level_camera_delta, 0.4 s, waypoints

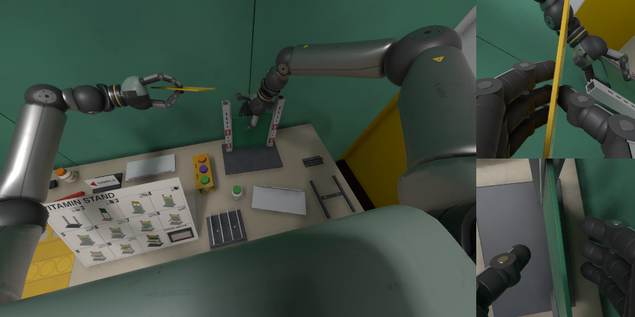R 37 572 558, -39 92 7, -10 -12 99, 43, tips 0 -31 145, 23 30 147, 0 30 147, -23 30 147. L -183 345 470, 94 9 33, 9 86 -50, 0, tips 0 8 144, 23 -7 146, 0 -7 146, -23 -7 146. Base. Camera 786, 0 84 54, 100 0 0

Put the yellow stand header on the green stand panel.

R500500500500500500536t500480500i500519500m500519500r500519500 L500500500t500469480i500520489m500520489r500520489 B500500500
